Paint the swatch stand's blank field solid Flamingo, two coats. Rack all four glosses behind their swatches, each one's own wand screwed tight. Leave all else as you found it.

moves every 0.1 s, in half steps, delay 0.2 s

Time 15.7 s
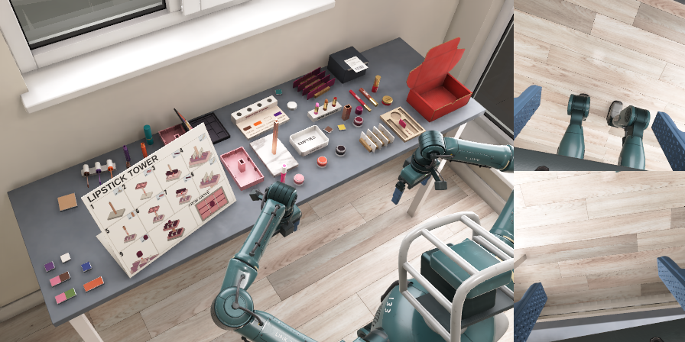C552 R619796458500600500419500442110e693754447 L520802421500600501581500559110e491759352

hold
R500498500 L500496500
R500490500e500490500 L500490500e500490500
R500478500e500478500 L500478500e500478500
R500468500e500466500 L500468500e500466500
R500460500e500460500 L500460500e500460500
R500452500e500456500 L500452500e501456501
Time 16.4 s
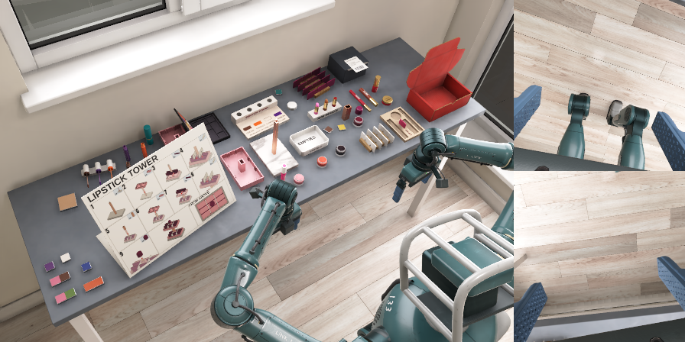C552 R619792458500600500419500442110e693750447 L520798420500600501581500559110e491754352

R500448500e499456499 L500450500e501454501
R500454500e500458500 L500454500e501458501
R500458500e500460500 L500458500e500460500
R500464500e500462500 L500462500e500462500
R500464500e500462500 L500464500e500462500
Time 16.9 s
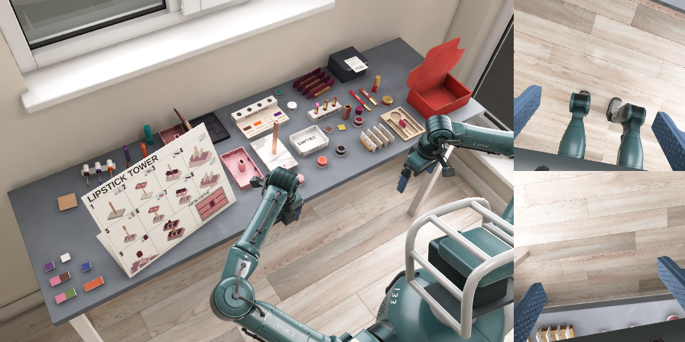C552 R619779458500600500419500442110e693738447 L520785421500600501581500559110e491743352

R500462500e500462500 L500462500e500462500
R500460500e500462500 L500462500e500462500
R500460500e500460500 L500462500e500462500
R500462500e500460500 L501464499e500462500
R500462500e500460500 L500460500e500460500
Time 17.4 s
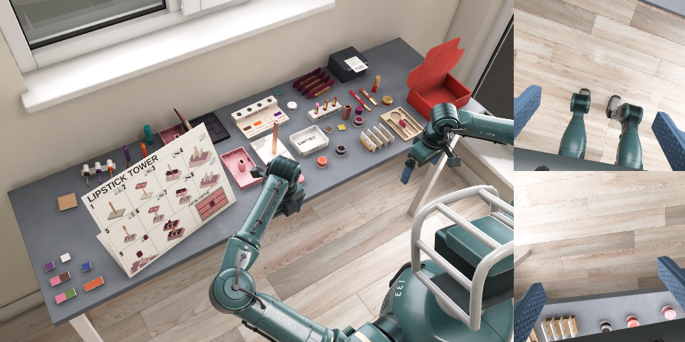C552 R619768458500600500419500442110e692728447 L520774421500600501581500559110e491733352

R500462500e500462500 L500460500e500460500
R500460500e500462500 L500458500e500460500
R500464500e500462500 L500464500e500462500
R500462500e500462500 L500462500e500462500
R500462500e500462500 L500464500e500464500
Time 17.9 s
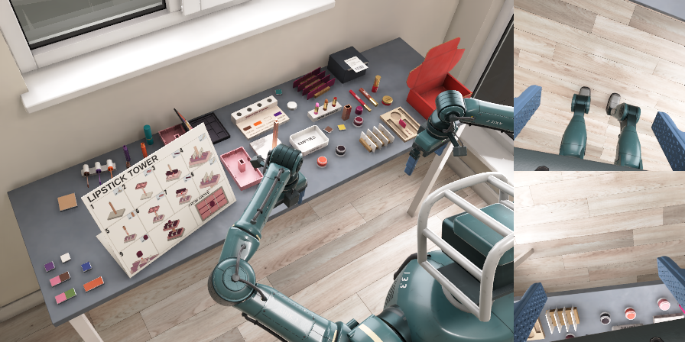C552 R619759458500600500419500442110e692717447 L520764420500600501581500559110e491722352

R500464500e500462500 L500464500e500464500
R500464500e500462500 L500464500e500462500
R500464500e500464500 L500464500e500462500
R500464500e500464500 L500464500e500464500
R500466500e501464501 L500466500e500464500
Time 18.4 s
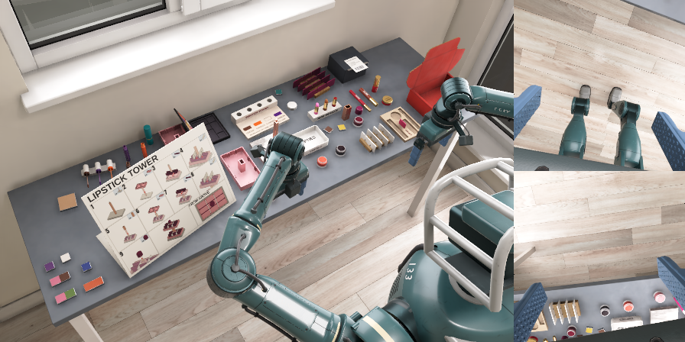C552 R619748458500600500419500442110e693707447 L520754420500600501581500559110e491712352

R500474500e501466501 L500474500e497468500
R500486500e501478501 L500486500e497480500
hold
hold
hold
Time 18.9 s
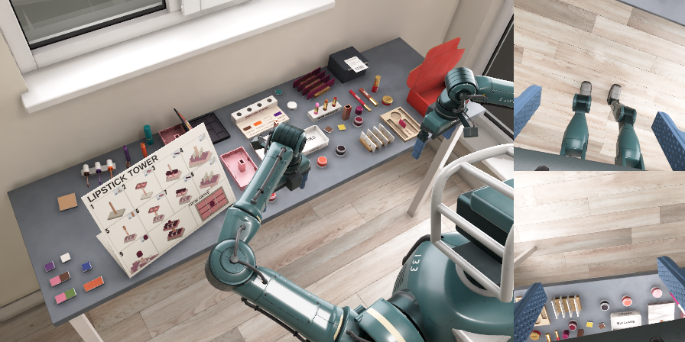C552 R619743458500600500419500442110e693701447 L520749420500600501581500559110e491705352

hold
hold
B502500498
B509501491
B521503481
B535504469
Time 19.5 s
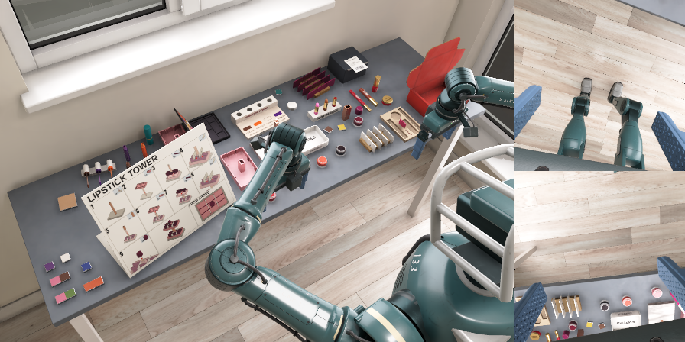C552 R619743458500600500419500442110e693701447 L520749421500600501581500559110e490706354

B547504459
B555504451
B560505445
B563505442
B564505442
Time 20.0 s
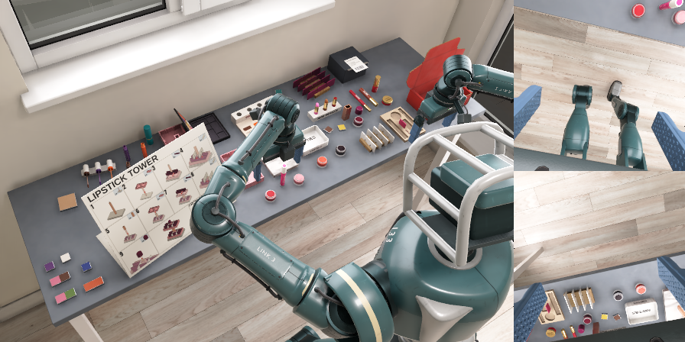C552 R622743476500600500410500456110e692701453 L518749455500600501589500545110e478705393

B562505444
B556505449
B549504455
B539503464
B528502475
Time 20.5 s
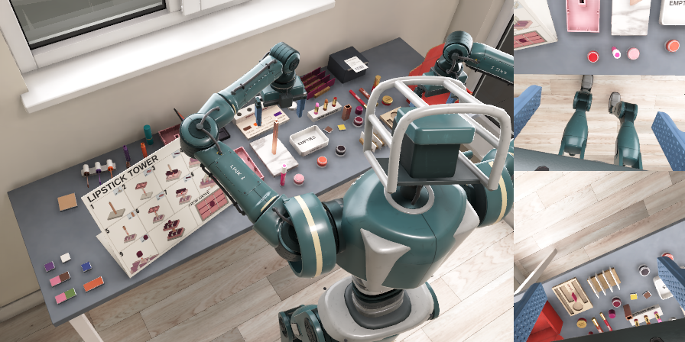C552 R628743495500600500404500473110e693701460 L522749494500600501596500528110e471705443

B515502486
hold
hold
B500500500
B503500498
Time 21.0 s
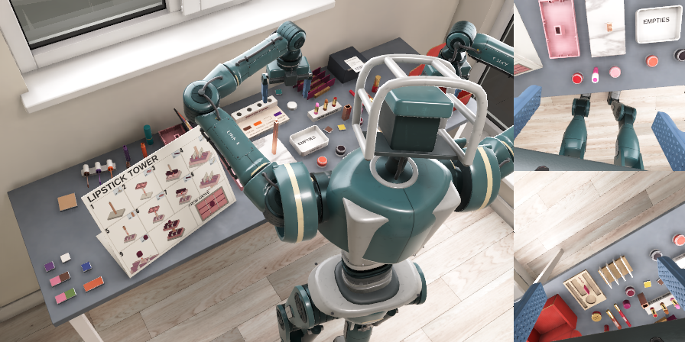C552 R631743501500600500402500479110e694701461 L525749507500600501598500521110e471705456

B505500496
B505501495
B506501495
B506501494
B507501494
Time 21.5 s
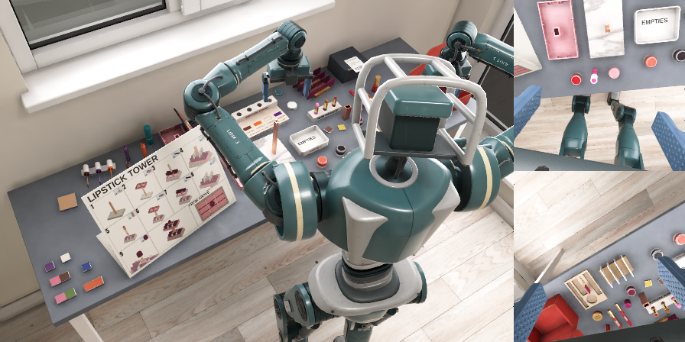C552 R631743502500600500402500481110e694701462 L526749509500600501598500520110e471705459

B508501493
B509501492
B509501492
B509501492
B510501491
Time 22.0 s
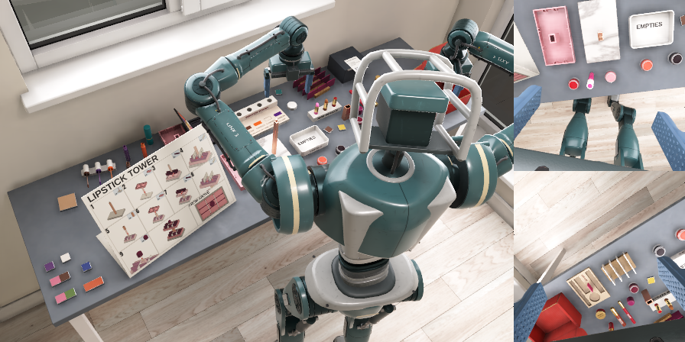C552 R633743505500600500401500483110e694701463 L528749515500600501598500518110e471705466

B510501490
B510501490
B511502490
B511502490
B511501490
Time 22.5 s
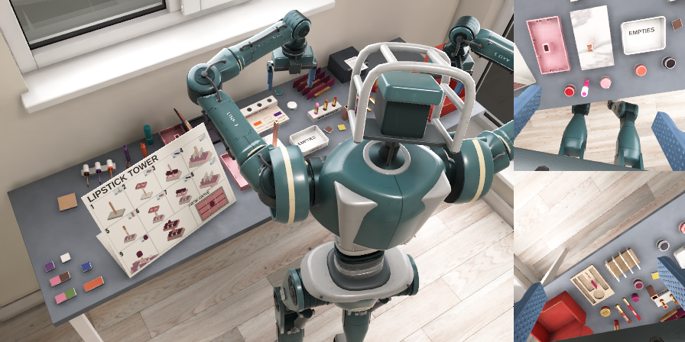C552 R635743508500600500401500487110e695701464 L530749521500600501599500514110e472705475

B511501491
B511501491
B510501491
B510501490
B510502491
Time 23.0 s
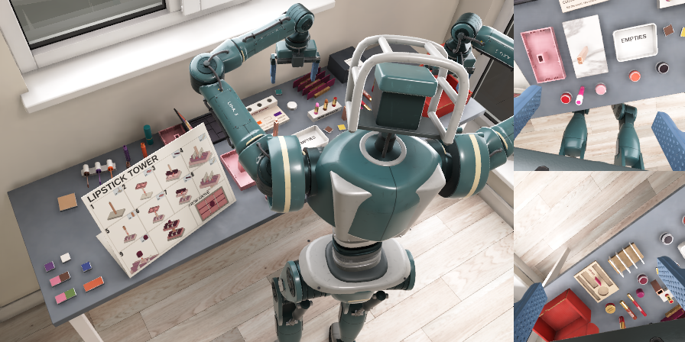C552 R637743512500600500400500490110e695701465 L533749529500600501599500511110e473705485

B509502491
B508501492
B508501493
B508501493
B507501494
